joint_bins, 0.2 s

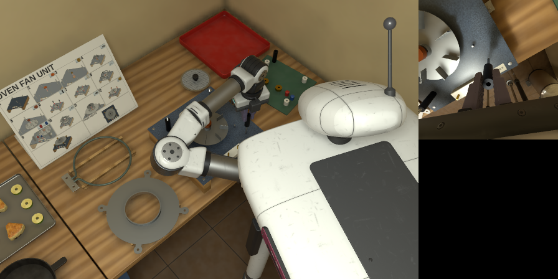R joints -75 103 72 136 68 93 -67, 551 18 162, 0 0 -100, 4 -100 0, 16. Torso joints 642. Base. Camera -236 426 1311, 53 -18 -83, -32 -95 0

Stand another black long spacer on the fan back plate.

128 125 136 132 136 124 127 0 128 128 128 128
